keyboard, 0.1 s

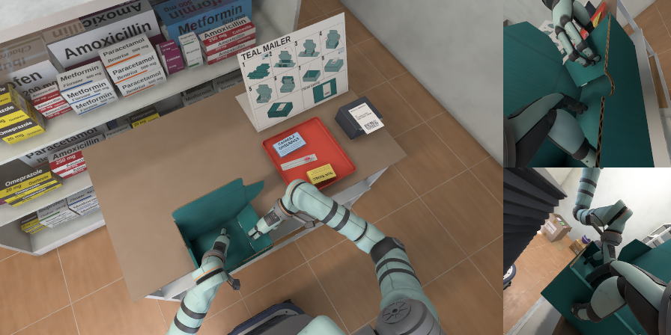R 30 953 217, -19 98 -11, -86 -22 -47, 32, tips 13 18 104, 18 62 105, 4 64 105. L -97 987 179, -16 99 7, -25 2 -97, 81, tips 13 10 102, 18 -85 105, 3 -90 105. Base. Camera 1719, 0 91 42, 100 0 0

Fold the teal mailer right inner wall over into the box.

R> f4 i1 l1 x16 L> x10
